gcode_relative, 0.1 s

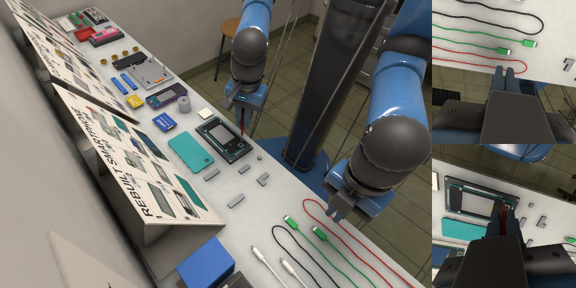R 341 12 102, 0 0 -100, -47 88 0, 13. L 381 331 117, 0 0 -100, 0 -100 0, 7. Base. Camera 693 349 605, -38 -50 -78, -78 63 -2

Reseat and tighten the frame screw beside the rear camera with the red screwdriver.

T1 G91 G1 X0.0 Y0.0 Z0.0 A0.0 B0.0 C0.0 S0.1
T2 G91 G1 X0.0 Y0.0 Z0.0 A0.0 B0.0 C0.0 S8.3
